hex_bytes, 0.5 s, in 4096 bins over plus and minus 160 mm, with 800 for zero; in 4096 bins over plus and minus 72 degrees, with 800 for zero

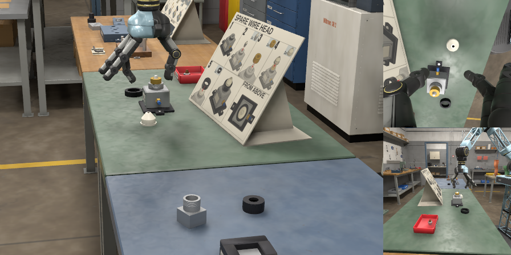R -110 430 1703, 1 100 0, -96 1 -27, 78, tips 0 -52 176, 30 121 160, 0 49 178, -30 124 157. Camera 1436, 0 32 95, 100 -1 0

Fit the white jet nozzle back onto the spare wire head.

A568EEAD57FD80380C78F8008008008008008008008008008008047EE
